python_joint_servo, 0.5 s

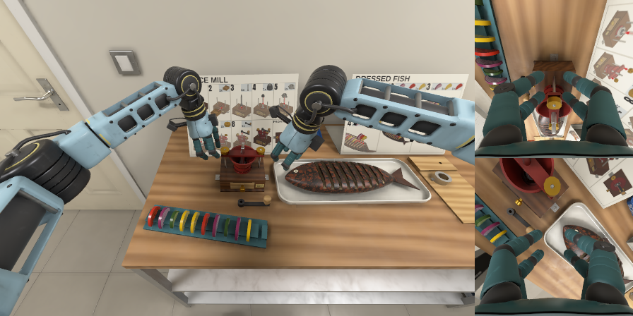R joints 100 44 -92 106 -91 83 -73, 501 -138 177, 22 7 -97, 70 -70 11, 32, tips 18 -24 130, 19 24 131, -19 24 131, -19 -24 131. L joints 81 23 -72 70 -95 92 45, 566 79 139, 0 -21 -98, 100 0 0, 27, tips 18 22 131, 19 -22 131, -19 -22 131, -19 22 131. Torso joints 712. Base. Head 0 46. Camera 134 -2 553, 69 0 -72, 0 -100 0
right.servo_j([1.741, 0.771, -1.611, 1.854, -1.595, 1.448, -1.280])
right.gripper.move(0.032)
right.move_thumb(0.018, -0.024, 0.130)
right.move_index(0.019, 0.024, 0.131)
right.move_middle(-0.019, 0.024, 0.131)
right.move_ring(-0.019, -0.024, 0.131)
left.servo_j([1.408, 0.398, -1.252, 1.224, -1.655, 1.603, 0.792])
left.gripper.move(0.027)
left.move_thumb(0.018, 0.022, 0.131)
left.move_index(0.019, -0.022, 0.131)
left.move_middle(-0.019, -0.022, 0.131)
left.move_ring(-0.019, 0.022, 0.131)
torso.move(0.712)
base.move(0.000, 0.000, 0.000)
head.move(-0.001, 0.802)

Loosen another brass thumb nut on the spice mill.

right.servo_j([1.702, 0.359, -1.609, 1.204, -1.460, 1.616, -2.116])
right.move_middle(-0.019, 0.025, 0.131)
left.servo_j([1.409, 0.400, -1.252, 1.230, -1.654, 1.604, 0.796])
left.gripper.move(0.028)
left.move_thumb(0.018, 0.021, 0.131)
left.move_ring(-0.019, 0.021, 0.130)
